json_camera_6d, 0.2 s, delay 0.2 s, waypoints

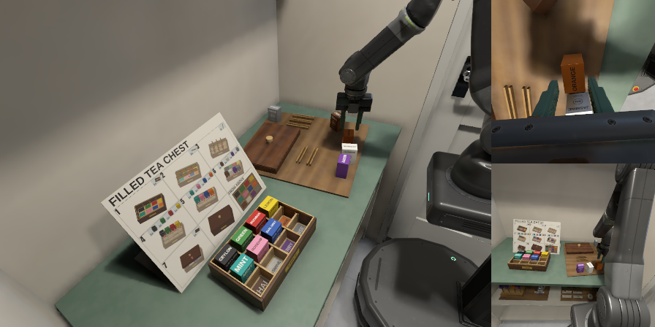R 379 -137 979, 11 76 64, 95 11 -29, 41. Base. Camera 667, -11 -76 -64
{"arm": {"position": [0.379, -0.137, 0.979], "rotation": [0.295, -0.639, 0.710, 0.949, 0.111, -0.294], "gripper": 0.041}, "base": [0.000, 0.000, 0.000]}

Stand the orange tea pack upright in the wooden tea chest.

{"arm": {"position": [0.381, -0.125, 0.989], "rotation": [0.296, -0.639, 0.710, 0.949, 0.112, -0.295], "gripper": 0.051}, "base": [0.000, -0.001, 0.000]}
